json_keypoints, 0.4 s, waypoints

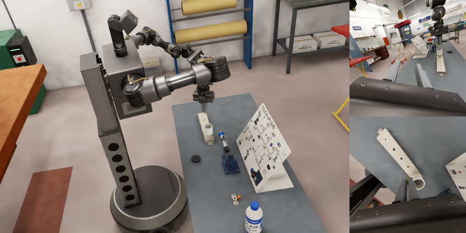R 431 -116 900, 0 0 -100, 83 -56 0, 7. L 573 309 966, 27 -96 1, -85 -24 -47, 41. Base. Camera 27 -1487 1967, 13 78 -61, 96 -25 -12
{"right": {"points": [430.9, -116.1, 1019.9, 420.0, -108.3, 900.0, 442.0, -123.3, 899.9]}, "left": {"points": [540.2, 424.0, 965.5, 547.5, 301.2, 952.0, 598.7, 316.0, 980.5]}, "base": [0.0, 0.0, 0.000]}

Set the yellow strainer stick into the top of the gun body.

{"right": {"points": [427.0, -117.8, 1021.1, 420.1, -111.2, 901.1, 436.6, -122.5, 901.2]}, "left": {"points": [537.1, 422.9, 967.5, 544.0, 300.1, 953.8, 595.4, 314.7, 982.2]}, "base": [-36.9, 0.7, -0.043]}
